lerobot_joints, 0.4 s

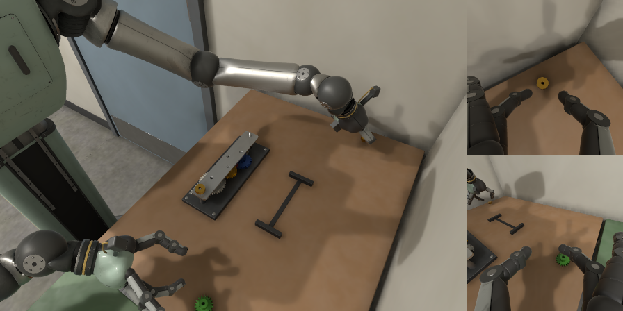R joints 6 32 -33 126 -16 -41 129, 547 -26 957, 75 54 -39, 58 -81 0, 44, tips 0 -32 145, 23 102 129, 0 30 147, -23 102 129. L joints 42 33 -11 60 -20 -75 160, 724 575 900, 34 49 -80, 82 -57 0, 42, tips 0 31 145, 23 -101 131, 0 -29 146, -23 -103 129. Torso joints 747. Base. Camera 783 -139 1527, -39 53 -75, 83 55 -5
{"right_j1.pos": 6.4, "right_j2.pos": 31.7, "right_j3.pos": -32.6, "right_j4.pos": 125.7, "right_j5.pos": -16.2, "right_j6.pos": -41.3, "right_j7.pos": 128.6, "right_grip.pos": 35, "right_thumb_x.pos": 0.0, "right_thumb_y.pos": -31.7, "right_thumb_z.pos": 144.9, "right_index_x.pos": 23.0, "right_index_y.pos": 102.2, "right_index_z.pos": 129.1, "right_middle_x.pos": 0.0, "right_middle_y.pos": 30.0, "right_middle_z.pos": 146.7, "right_ring_x.pos": -23.0, "right_ring_y.pos": 102.4, "right_ring_z.pos": 129.3, "left_j1.pos": 41.7, "left_j2.pos": 33.0, "left_j3.pos": -11.2, "left_j4.pos": 60.5, "left_j5.pos": -20.2, "left_j6.pos": -75.2, "left_j7.pos": 159.8, "left_grip.pos": 33, "left_thumb_x.pos": 0.0, "left_thumb_y.pos": 30.7, "left_thumb_z.pos": 144.5, "left_index_x.pos": 23.0, "left_index_y.pos": -101.2, "left_index_z.pos": 130.5, "left_middle_x.pos": 0.0, "left_middle_y.pos": -28.9, "left_middle_z.pos": 146.4, "left_ring_x.pos": -23.0, "left_ring_y.pos": -102.7, "left_ring_z.pos": 129.1, "t1.pos": 747.0, "forward.pos": 0.0, "left.pos": 0.0, "turn_left.pos": 0.0}

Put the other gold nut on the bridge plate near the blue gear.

{"right_j1.pos": 6.4, "right_j2.pos": 31.7, "right_j3.pos": -32.6, "right_j4.pos": 125.8, "right_j5.pos": -16.3, "right_j6.pos": -41.3, "right_j7.pos": 128.6, "right_grip.pos": 36, "right_thumb_x.pos": 0.0, "right_thumb_y.pos": -32.1, "right_thumb_z.pos": 145.2, "right_index_x.pos": 23.0, "right_index_y.pos": 102.2, "right_index_z.pos": 129.0, "right_middle_x.pos": 0.0, "right_middle_y.pos": 30.3, "right_middle_z.pos": 146.8, "right_ring_x.pos": -23.0, "right_ring_y.pos": 102.3, "right_ring_z.pos": 129.0, "left_j1.pos": 45.9, "left_j2.pos": 32.1, "left_j3.pos": -16.0, "left_j4.pos": 53.3, "left_j5.pos": -11.4, "left_j6.pos": -73.6, "left_j7.pos": 157.1, "left_grip.pos": 34, "left_thumb_x.pos": 0.0, "left_thumb_y.pos": 30.7, "left_thumb_z.pos": 144.5, "left_index_x.pos": 23.0, "left_index_y.pos": -102.5, "left_index_z.pos": 129.6, "left_middle_x.pos": 0.0, "left_middle_y.pos": -29.0, "left_middle_z.pos": 146.3, "left_ring_x.pos": -23.0, "left_ring_y.pos": -102.4, "left_ring_z.pos": 129.8, "t1.pos": 746.5, "forward.pos": 0.1, "left.pos": 0.0, "turn_left.pos": 0.0}
